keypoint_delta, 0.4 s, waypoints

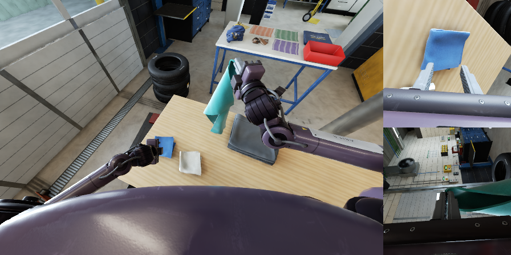R 160 263 428, -12 -3 99, 0 100 3, 2. L -179 645 270, 0 87 50, 0 -50 87, 49. Base. Head 0 58. Camera 1574, 0 85 53, 100 0 0

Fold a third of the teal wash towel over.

R500457500500505499500496499 L500457499500500501500500501 B500500500
